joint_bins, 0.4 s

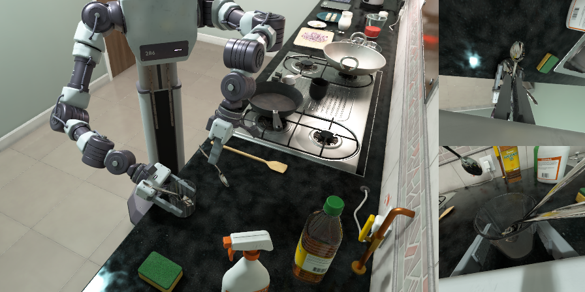R joints 32 29 -34 85 -34 -8 -140, 665 -72 46, 64 69 -34, 74 -68 0, 77. L joints 97 13 -90 62 -72 10 13, 657 8 170, 18 -35 -92, 75 -56 36, 6. Torso joints 797. Camera 1248 -202 775, -71 28 -65, 34 94 3

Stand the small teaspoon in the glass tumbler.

128 128 128 128 128 128 128 164 133 111 123 102 132 153 178 1 128
